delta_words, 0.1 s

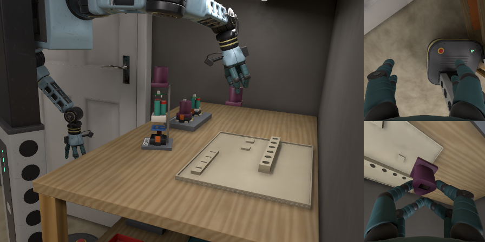R 202 174 1068, 35 94 4, -14 1 99, 35, tips 19 -24 130, 19 27 131, -19 5 125, -19 -5 125. L -475 616 1428, 0 100 0, 64 0 -77, 112, tips 19 66 131, 19 -66 131, -19 -66 131, -19 66 131. Base. Camera 1224, 1 27 96, 100 -5 0

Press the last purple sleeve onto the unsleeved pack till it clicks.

R left 36 away 74 tipaway 0 close 15t500529488i500455475m500480487r500521486 L right 0 tipaway 0r500500500 B500500500
